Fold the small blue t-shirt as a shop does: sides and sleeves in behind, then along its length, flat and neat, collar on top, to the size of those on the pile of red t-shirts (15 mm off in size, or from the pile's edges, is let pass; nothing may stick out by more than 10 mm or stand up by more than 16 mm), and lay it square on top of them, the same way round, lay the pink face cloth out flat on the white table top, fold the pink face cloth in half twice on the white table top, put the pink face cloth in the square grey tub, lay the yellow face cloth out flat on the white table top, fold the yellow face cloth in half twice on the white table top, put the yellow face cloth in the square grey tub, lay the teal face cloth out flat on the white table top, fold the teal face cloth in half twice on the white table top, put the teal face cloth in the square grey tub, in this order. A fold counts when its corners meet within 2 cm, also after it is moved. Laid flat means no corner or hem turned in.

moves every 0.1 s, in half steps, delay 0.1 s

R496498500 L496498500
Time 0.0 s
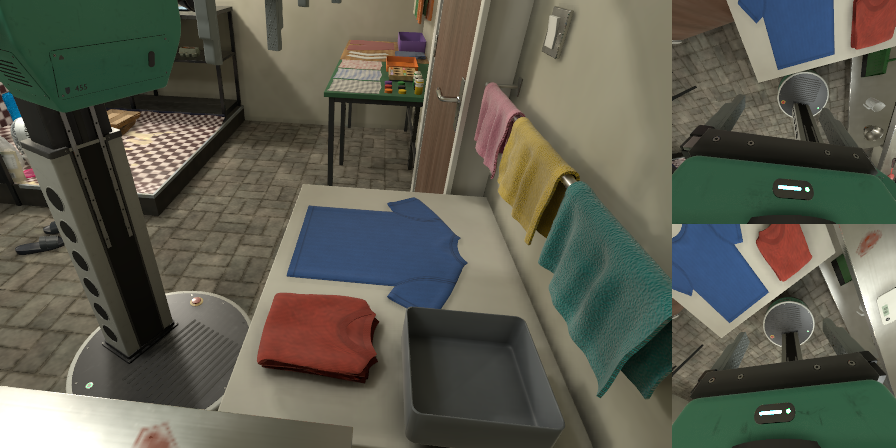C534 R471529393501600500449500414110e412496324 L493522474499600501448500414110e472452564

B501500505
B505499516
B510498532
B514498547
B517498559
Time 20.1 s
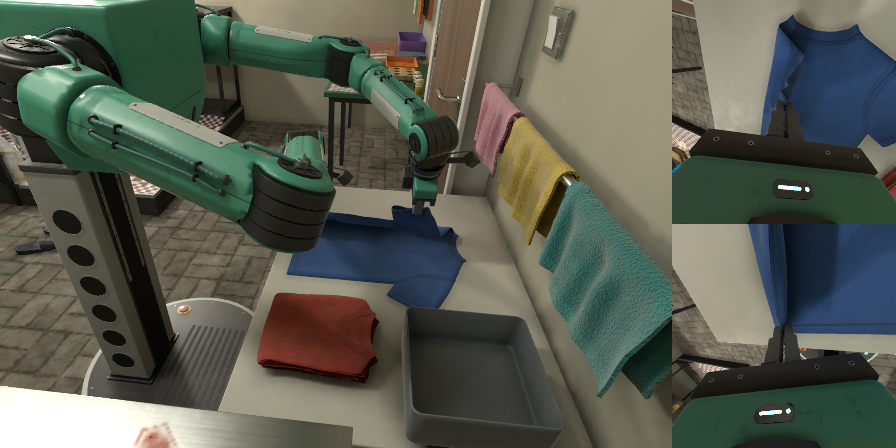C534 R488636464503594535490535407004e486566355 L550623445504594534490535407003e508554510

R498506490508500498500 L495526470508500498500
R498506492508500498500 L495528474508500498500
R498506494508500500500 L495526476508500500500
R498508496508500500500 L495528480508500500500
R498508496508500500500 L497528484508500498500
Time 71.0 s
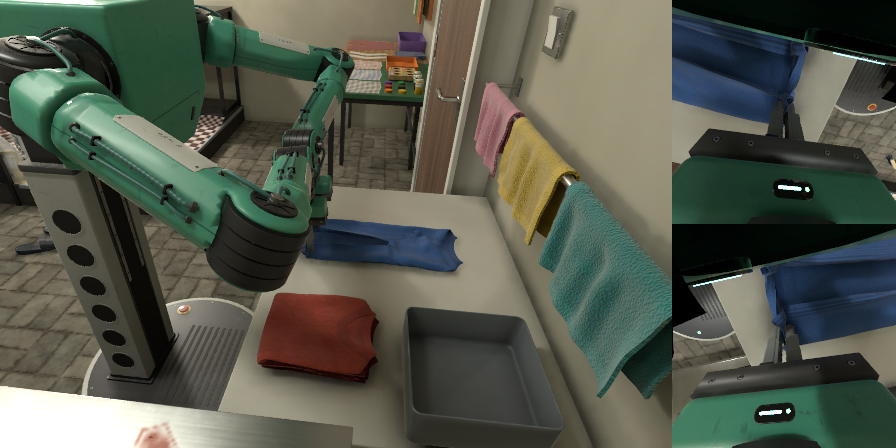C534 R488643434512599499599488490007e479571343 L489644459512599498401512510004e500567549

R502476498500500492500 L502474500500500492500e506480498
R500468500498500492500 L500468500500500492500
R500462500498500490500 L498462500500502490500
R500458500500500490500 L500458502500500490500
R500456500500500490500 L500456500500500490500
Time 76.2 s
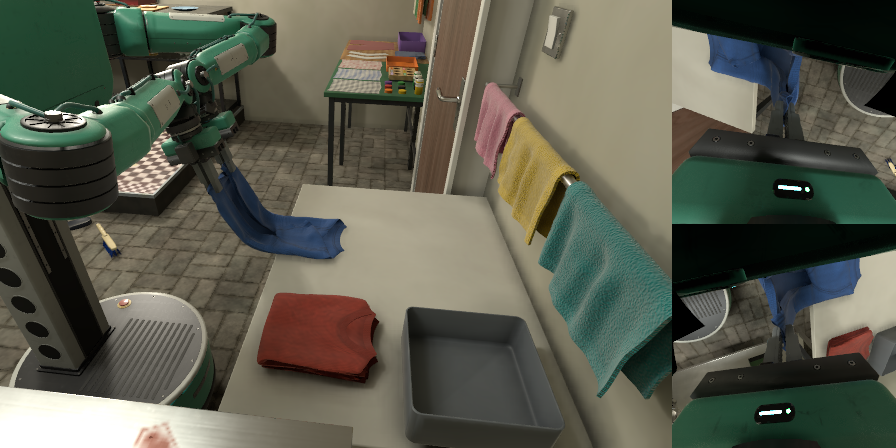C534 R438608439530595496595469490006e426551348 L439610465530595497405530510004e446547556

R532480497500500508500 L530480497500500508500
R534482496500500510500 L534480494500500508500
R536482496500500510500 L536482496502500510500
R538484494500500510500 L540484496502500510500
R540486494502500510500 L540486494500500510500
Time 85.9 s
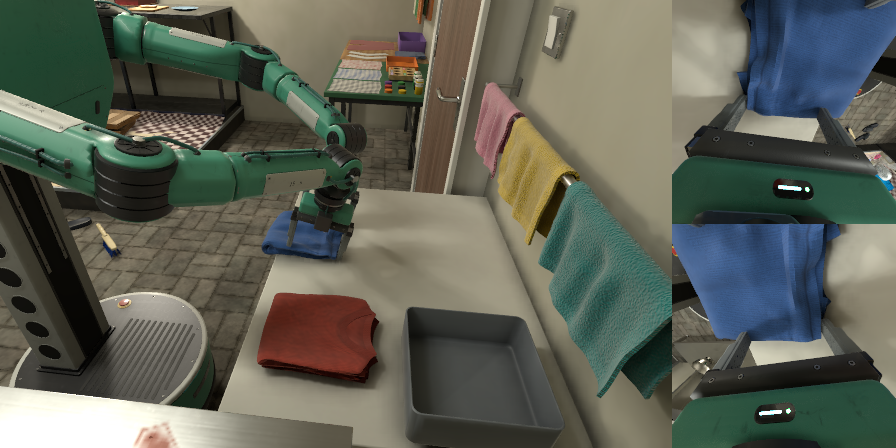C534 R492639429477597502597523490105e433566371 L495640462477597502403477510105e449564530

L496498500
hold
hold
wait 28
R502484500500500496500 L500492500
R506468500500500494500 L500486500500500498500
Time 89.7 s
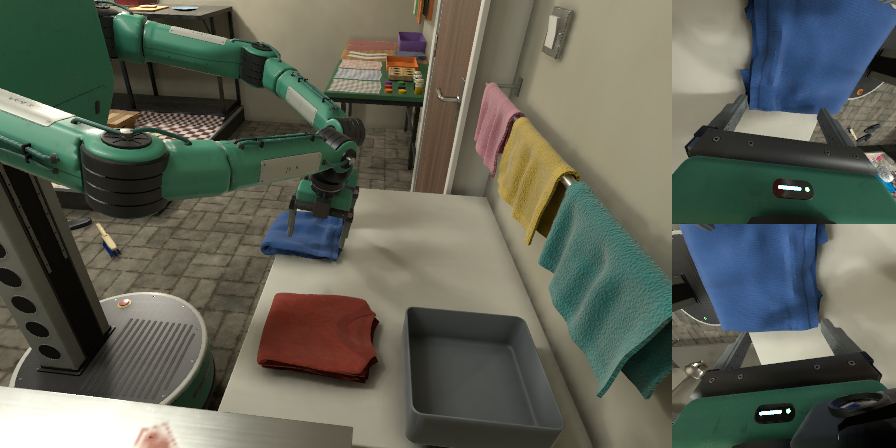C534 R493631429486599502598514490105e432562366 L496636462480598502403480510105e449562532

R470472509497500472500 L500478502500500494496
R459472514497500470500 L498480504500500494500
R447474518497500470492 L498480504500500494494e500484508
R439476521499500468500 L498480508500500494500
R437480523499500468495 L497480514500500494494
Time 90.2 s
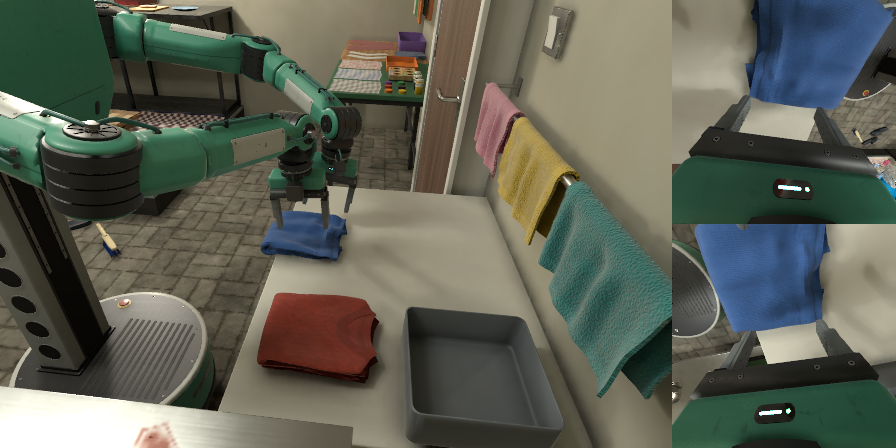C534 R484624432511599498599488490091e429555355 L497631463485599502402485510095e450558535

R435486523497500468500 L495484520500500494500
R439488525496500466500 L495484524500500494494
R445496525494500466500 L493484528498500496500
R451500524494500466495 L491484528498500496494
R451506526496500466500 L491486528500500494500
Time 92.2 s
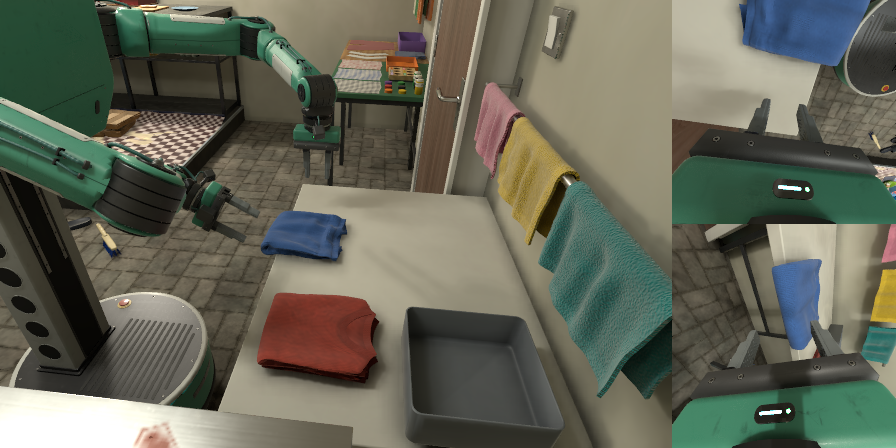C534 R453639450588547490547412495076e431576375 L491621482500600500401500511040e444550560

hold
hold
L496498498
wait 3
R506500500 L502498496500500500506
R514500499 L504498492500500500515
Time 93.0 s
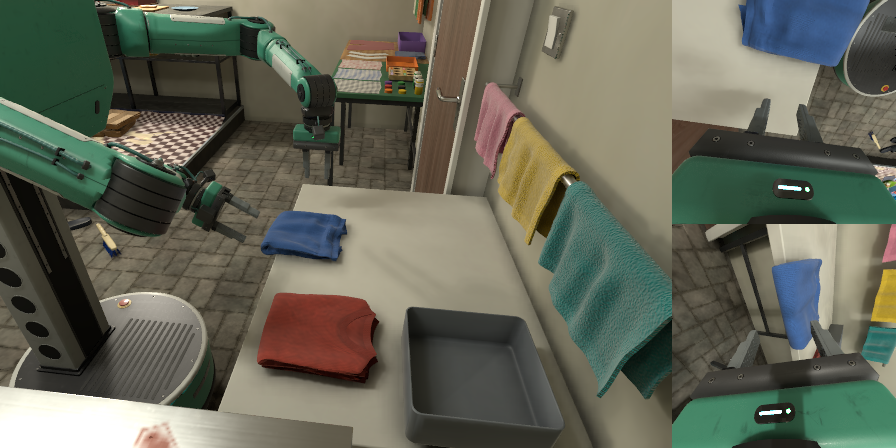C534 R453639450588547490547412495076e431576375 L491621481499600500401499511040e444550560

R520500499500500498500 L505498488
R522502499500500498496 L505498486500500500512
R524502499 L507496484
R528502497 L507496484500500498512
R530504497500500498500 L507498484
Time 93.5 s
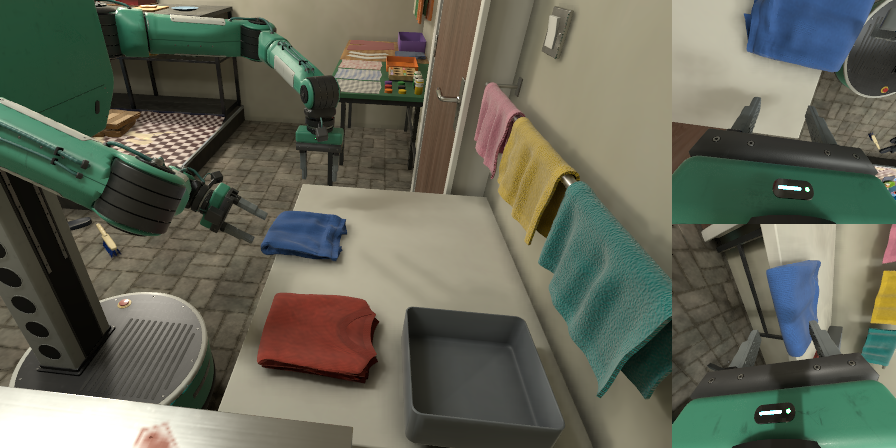C534 R459640450588547490546412495072e431575375 L493621478499600500401499510067e445550557

R530504497e504490500 L509498484500500500511
R530504497 L509498484
R530502497 L509498484500500500509
R526502497 L507498486
R522502497500500500494 L505498486500500500506
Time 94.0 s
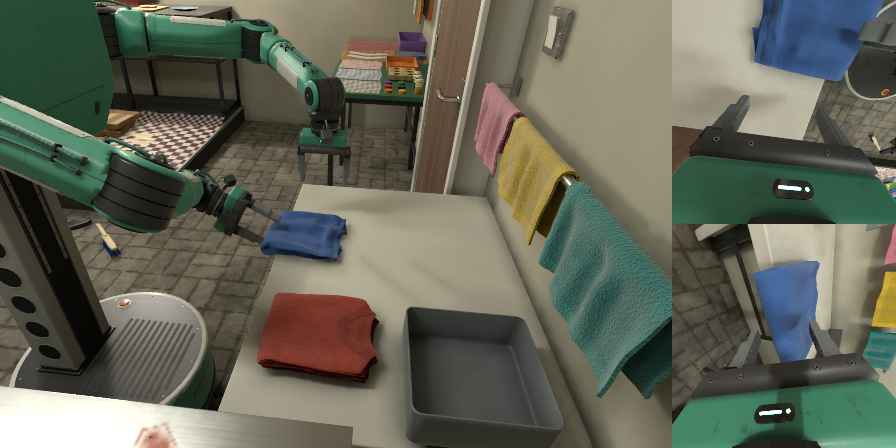C534 R467641449588546490546411495072e431573374 L496621474499600500401499511099e447551552

R518504497 L506498490
R514502497 L504498492
R508500498 L500498494
hold
hold
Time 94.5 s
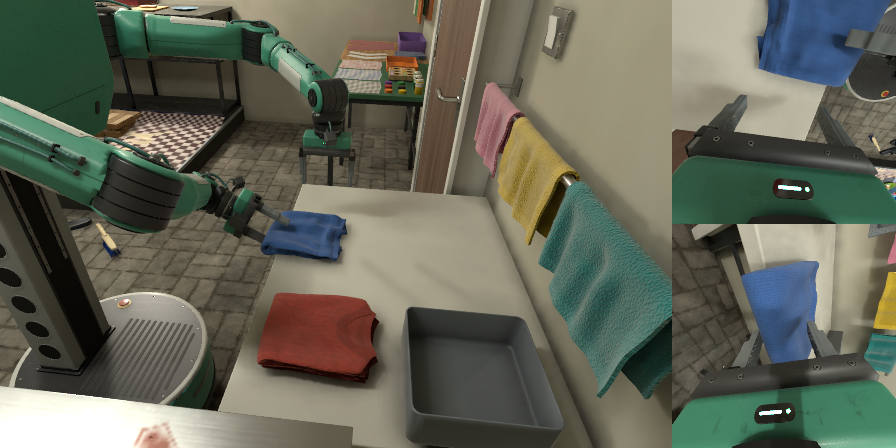C534 R472642449588546490546411495066e431573373 L497621472499600500401499511105e447551549

hold
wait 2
R496502500500500498494
R496504500500500498488
R494504500
R496502500500500500494
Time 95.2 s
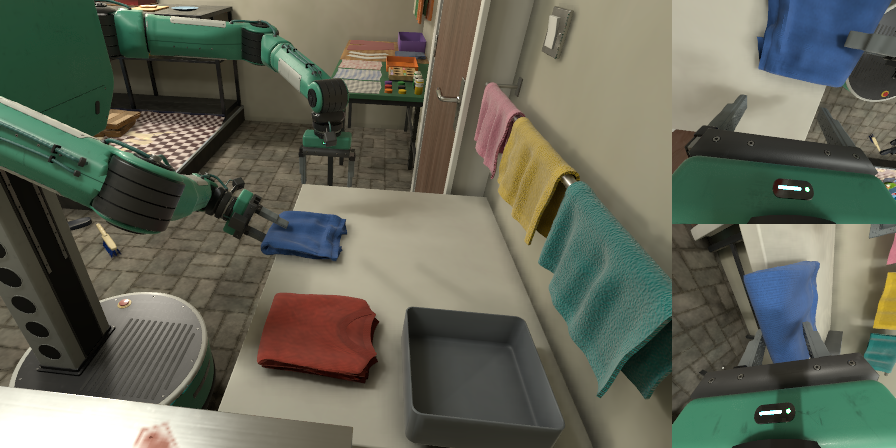C534 R472643449589545490545411495054e431574374 L497621472499600500401499511105e447551549

R494500500
R496498500500500500494
R494496500
R494496498500500500493
R494496498
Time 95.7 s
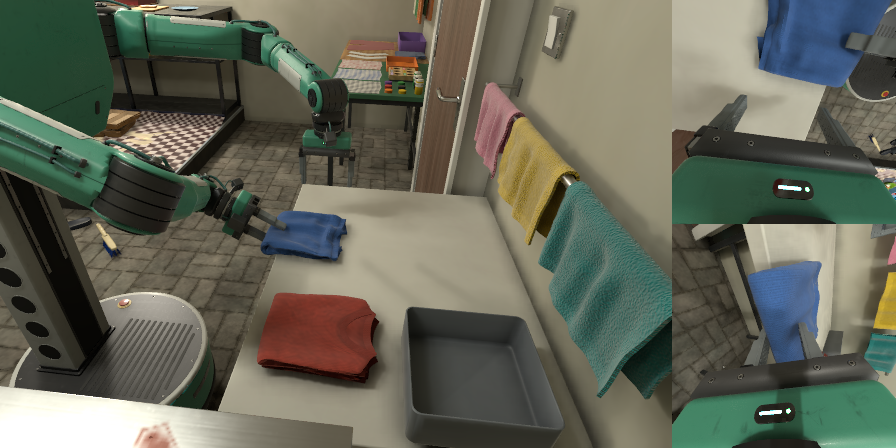C534 R471643449588546490545411495042e431574374 L497621472499600500401499511105e447551549

R494496498500500500494
R494496500
R496496500500500500494
R496496500e502494502
R496496500500500500494e502494502
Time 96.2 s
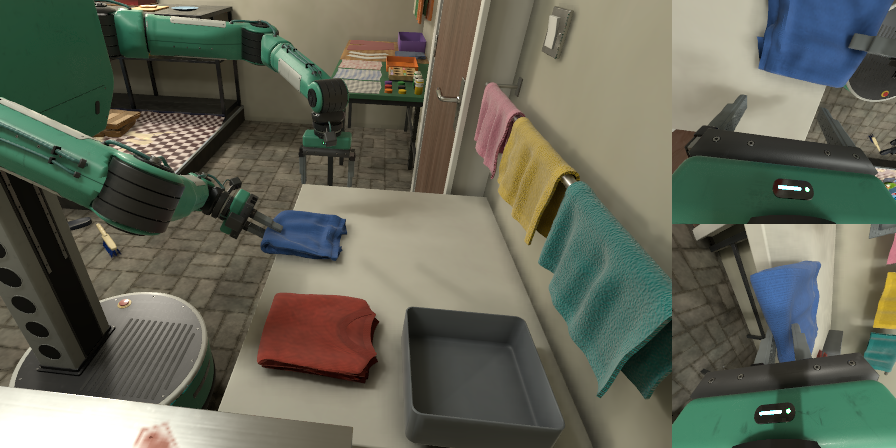C534 R470643449588546490545411495023e431574374 L497621472499600500401499511105e447551549

R494496500e502496502
R494498500502500500495
hold
R496498500500500500494
R494498500500500500494
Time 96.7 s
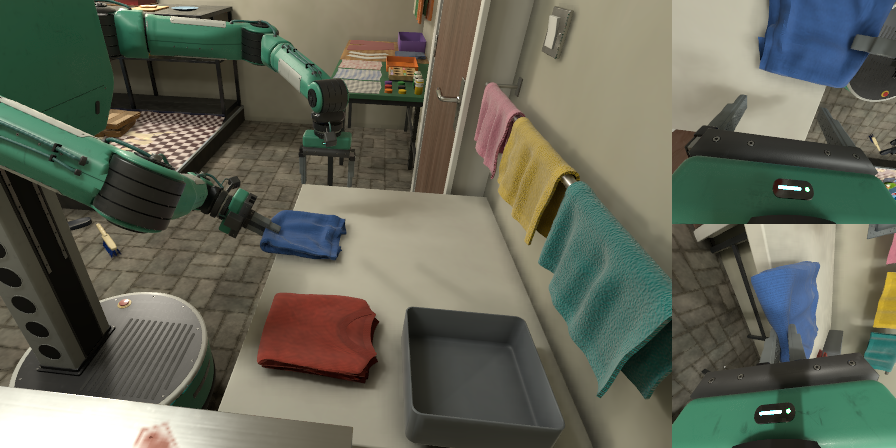C534 R469642449588546490546411495013e431573374 L497621472499600500401499511105e447551549

R494500500
hold
hold
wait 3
R500492498500500502500 L498496508
R500484498500500504500 L499492520
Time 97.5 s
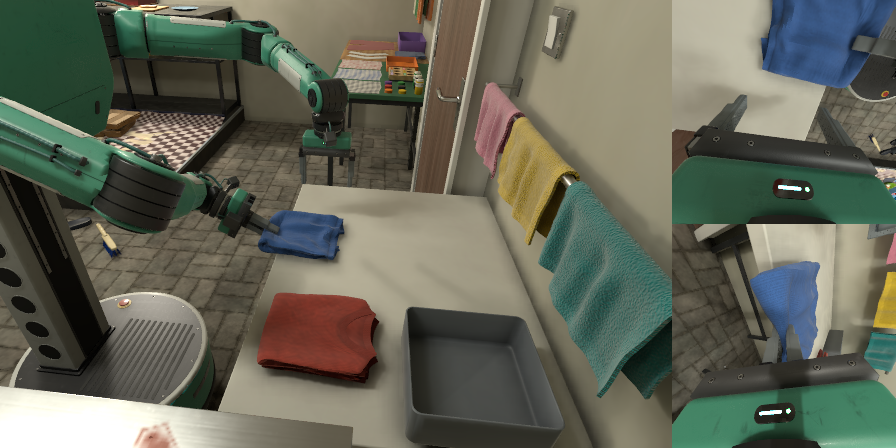C534 R469642449588546490546411495008e431574374 L497621472499600500401499511105e447551549

R500476500500500508500 L499488530
R500474500500500508500 L498486534
R504472500500500508500 L498484538
R504470498500500510500 L496482540
R504468498503500512500 L496480542e487486533
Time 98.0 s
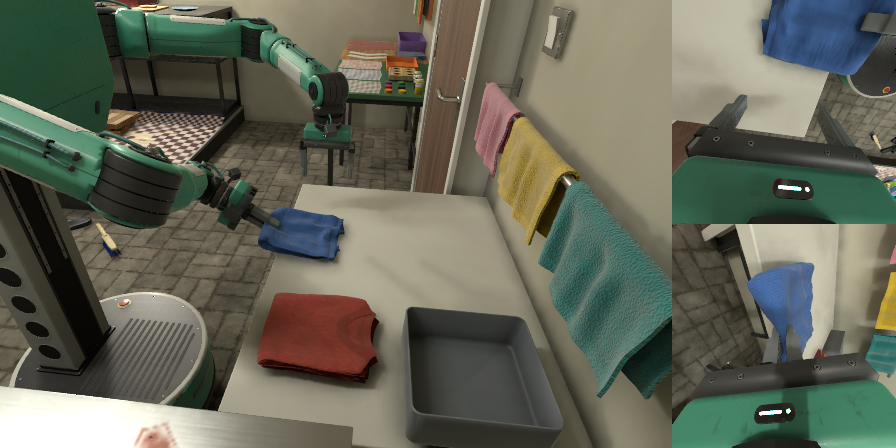C534 R469637449585551491551414495007e432570371 L497618479499600500401499511105e445550556

R506466498503500512500 L496478544e489484529
R506466500501500514500 L496476542
R506466498501500516500 L494476542
R508466498503500518500 L494474540
R512464497503500518500 L494472536
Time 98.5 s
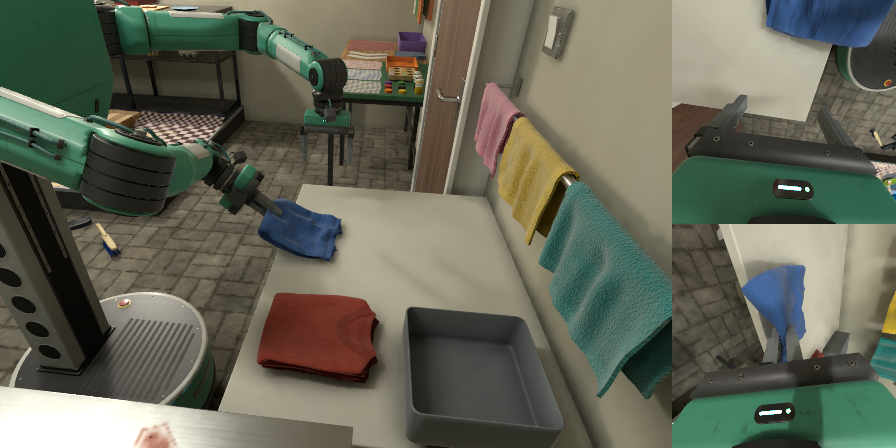C534 R471629449578562491561421494007e432562368 L497613491499600500401500511105e442547565

R514464497503500520500e504462490 L493474532
R514464495503500522500e501462488 L493474528e491488520
R516464497503500522500 L493478524
R516464497503500522500 L495480518
R516466497501500522500 L494490510
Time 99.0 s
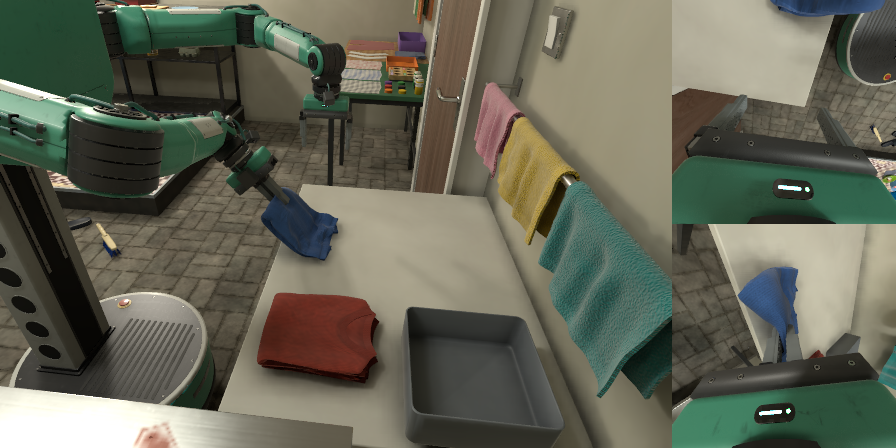C534 R475620449565575493575434492007e433553364 L496607500500600500401500511105e438543572

R518466497503500522500
R520466497503500522500
R520466495503500522500
R520464495503500522500
R522466495503500522500
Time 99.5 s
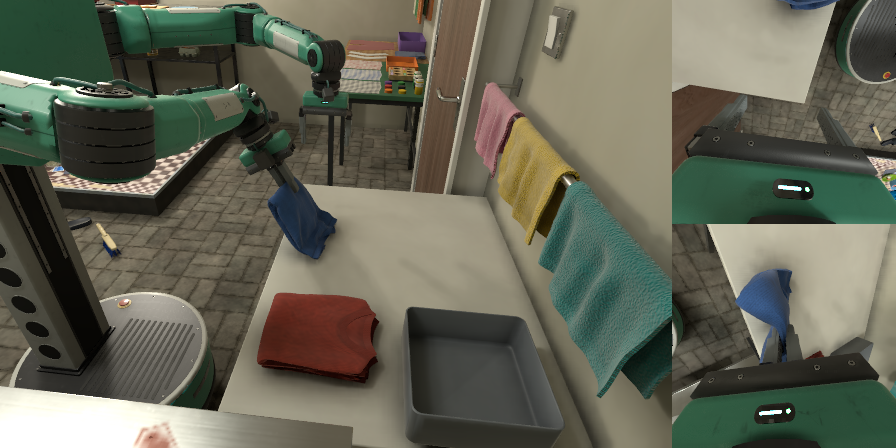C534 R480611448549587495587451491007e433547362 L495606501499600500401499511105e437543574

R524468493503500520500
R526470493503500520500
R524470491501500520500
R520470491501500520500
R514472491503500520500
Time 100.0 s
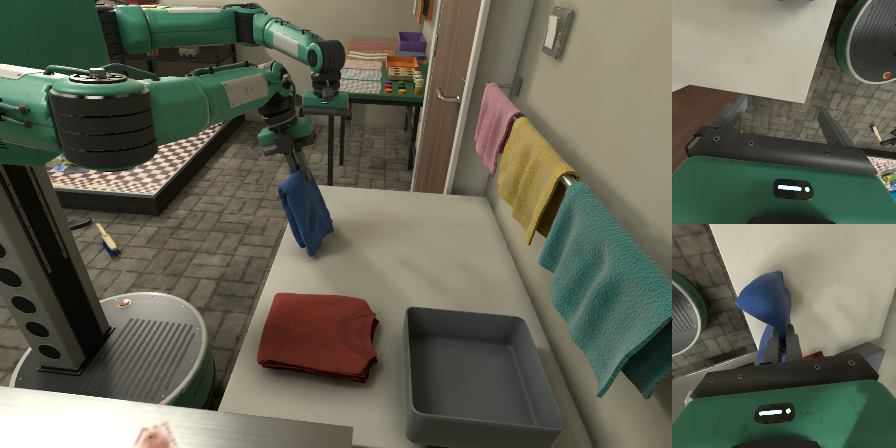C534 R487603447531595497595469490007e433543363 L495606501499600500401499511105e437543574

R510474492503500518500
R506474490501500516500
R499472488501500514500
R495474486501500514500e500488502 Le504500496
R495476482503500512500e500486500
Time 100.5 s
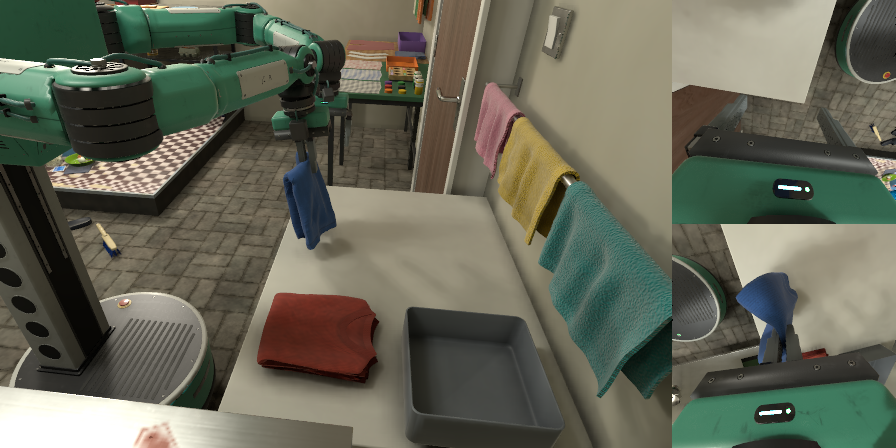C534 R489597445515599498598485490007e434541365 L495606501499600500401499511105e437543574

R497476480502500510500e500492498
R495478480500500510500
R495482482500500510500
R495488484500500508500
R498490490
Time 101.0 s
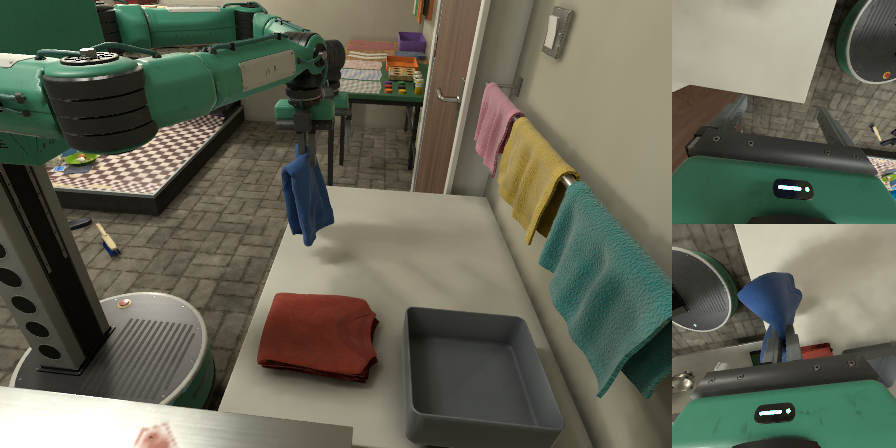C534 R489591440505600499599495490007e433538364 L495606501499600500401499511105e437543574

L498496498
hold
R498498498
hold
hold
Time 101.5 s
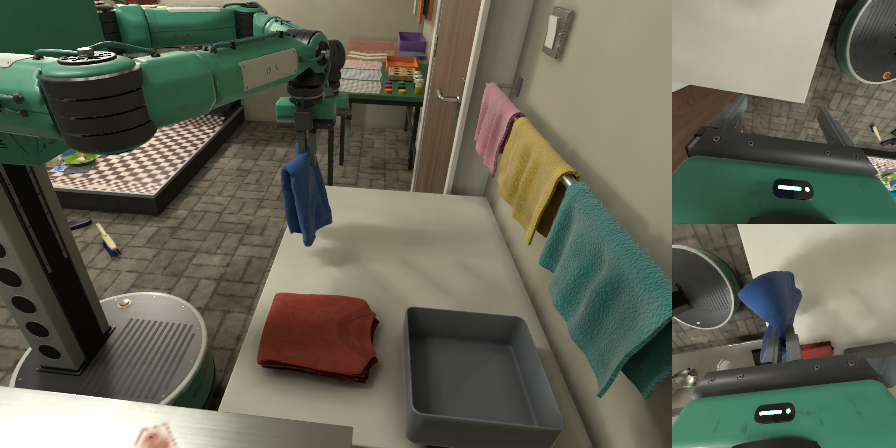C534 R489590439503600499599497490007e433538363 L495606501499600500401499511105e437542574

hold
R498498496
hold
hold
hold
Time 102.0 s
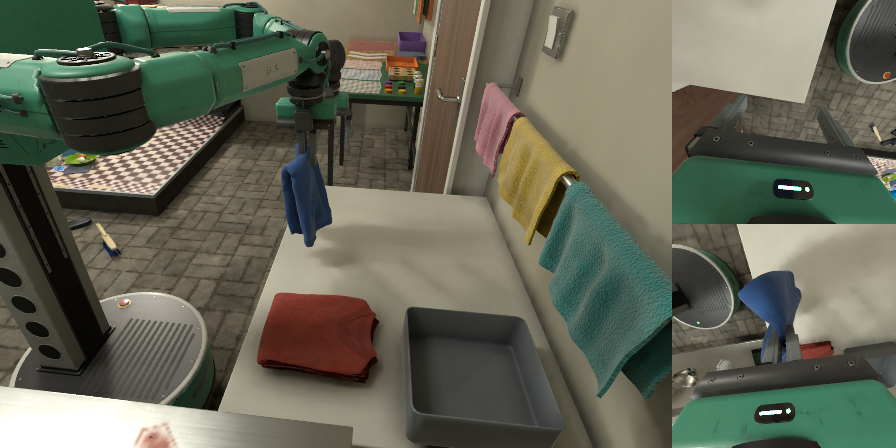C534 R489590439503600499599497490007e433538363 L495606501499600500401499511105e437543574

hold
hold
hold
hold
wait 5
R498496496500508500500
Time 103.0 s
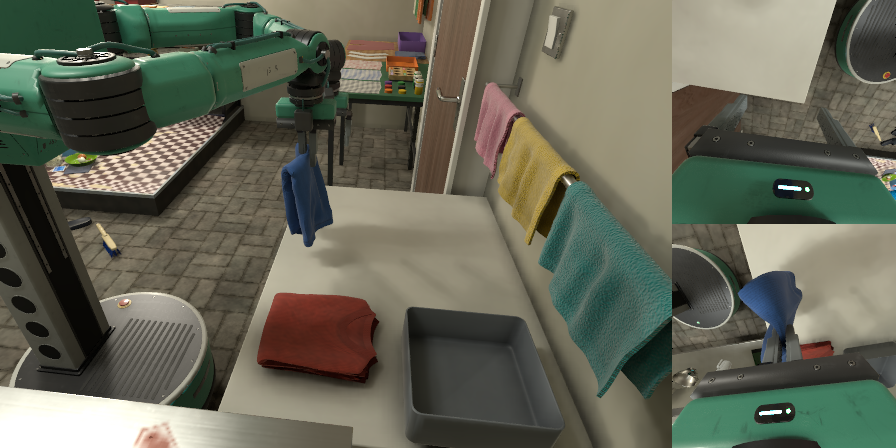C534 R489590439503600499599497490007e433538363 L495606501499600500401499511105e437543574

R498496492500514500500
R497494488502518500500
R497494488502518500500
R499494488500520500500
R499496488500522500500
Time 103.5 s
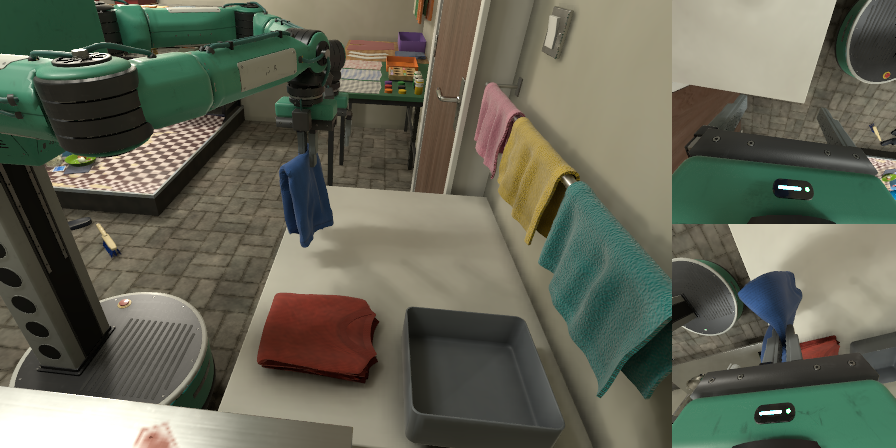C534 R489590437503600500598497478007e432538361 L495606501499600500401499511105e437543574

R499494488500522500500
R499494486500522500500
R499494484502524500500
R499494484502526500500e498498494
R499494484500528500500e498494496
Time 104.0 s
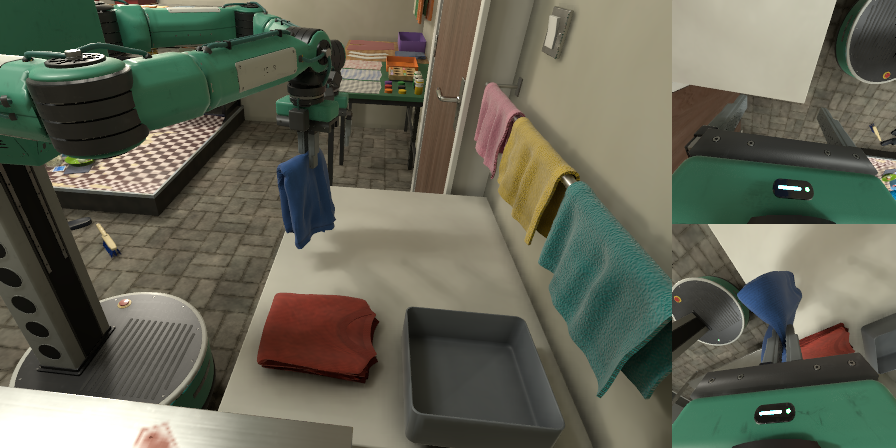C534 R490589434503600500591497459007e432538359 L495606501499600500401499511105e437543574

R501494484500528500500e498494496
R501494482502528500500
R501494480502530500500
R501494480500532500500
R501494480500532500500
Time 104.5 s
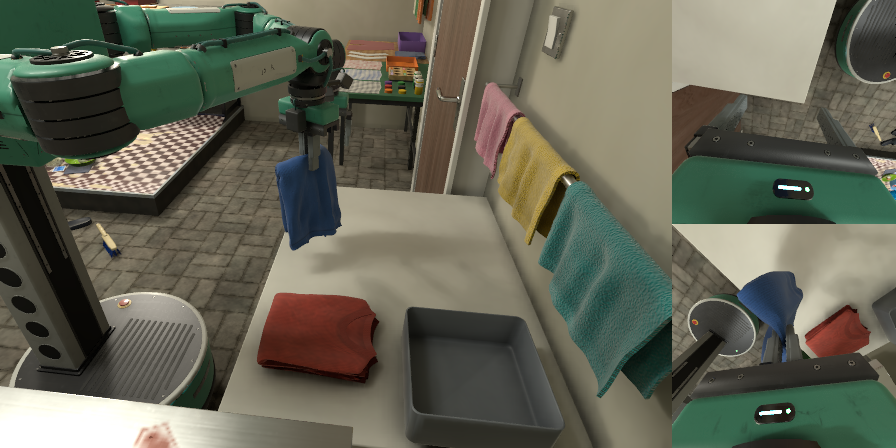C534 R490588430503600500577498437007e430537357 L495606501499600500401499511105e437543574

R501494480500532500500
R501496478502532500500
R501496476502532500500
R501496476500534500500
R503494476500534498500
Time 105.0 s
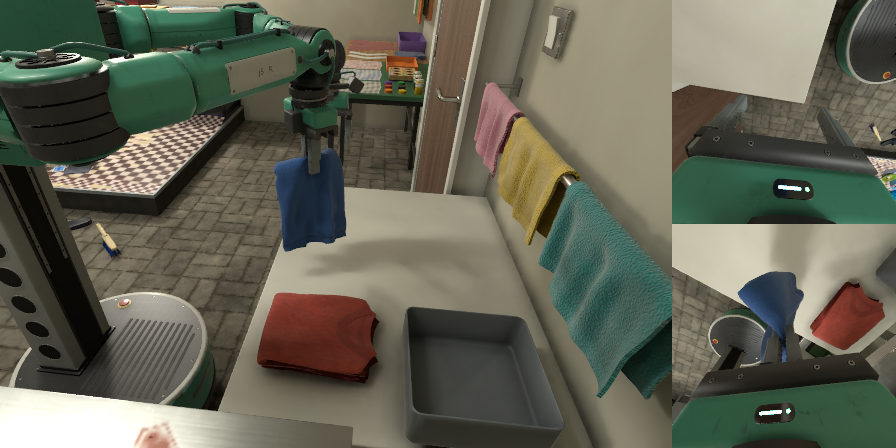C534 R491587424503600500555498417007e429537353 L495606501499600500401499511105e437543574

R503494476502534498500e493492488
R503496476502536498500e493494488
R503496474502536498500
R503496472502536498500
R503496472502536498500
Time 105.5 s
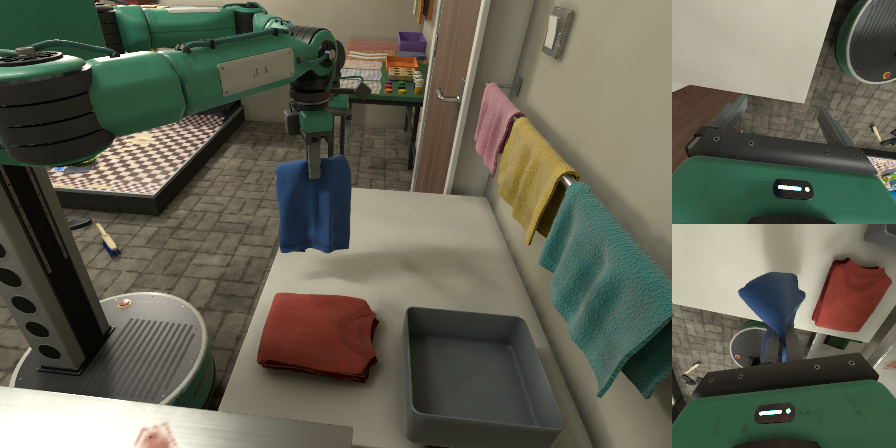C534 R493586418504600500526499403007e427536349 L495606501499600500401499511105e437543574

R503496472502536498500
R505496472502536498500
R505496470502536498500
R505496468502536498500
R505498468502536498500e489498484
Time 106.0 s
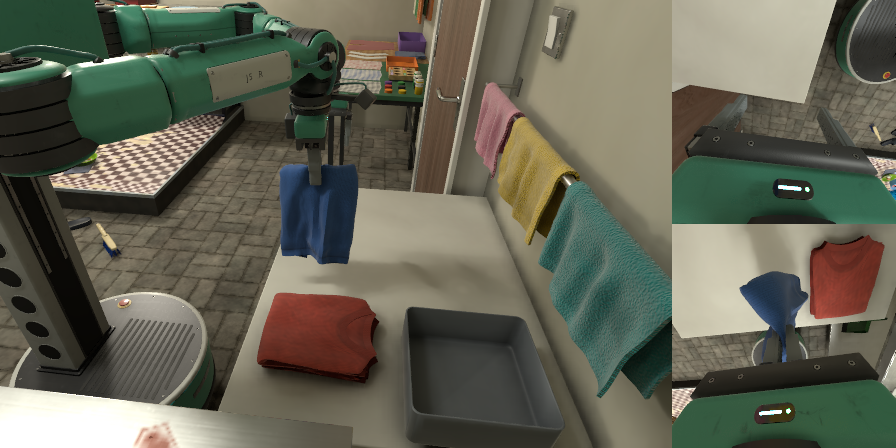C534 R494586410506600500493500400007e424536345 L495606501499600500401499511105e437543574

R505498470502538498500e494496490
R505496468502538498500
R507496468502536498500
R507496468502536496500
R507498470502536496500
